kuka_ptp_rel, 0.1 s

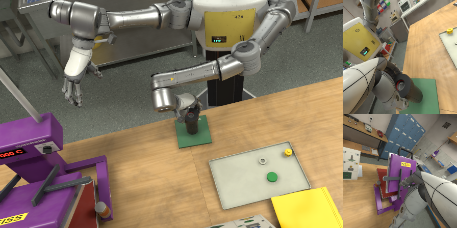R joints 101 78 -49 65 -113 106 -150, 629 -480 504, 0 0 -100, 87 -50 0, 104, tips 9 -10 133, 25 112 135, 7 113 135, -11 113 131. L joints 107 -3 -80 57 127 -114 -140, 506 -180 143, 0 0 -100, 72 -69 0, 62, tips 12 -11 134, 27 -89 136, 7 -89 136, -11 -47 60. Torso joints 725. Camera 1267 -87 1321, -54 -12 -83, -4 99 -12

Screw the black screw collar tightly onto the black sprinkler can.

L: PTP_REL {A1 -0.03, A2 0.08, A3 0.04, A4 -0.08, A5 0.17, A6 0.05, A7 0.33}
L: GRIP(63.8)
L: SET_thumb({thumb_x -0.2, thumb_y 1.5, thumb_z 0.0})
L: SET_index({index_x -0.1, index_y -1.0, index_z 0.0})
L: SET_middle({middle_x 0.0, middle_y -1.4, middle_z 0.2})
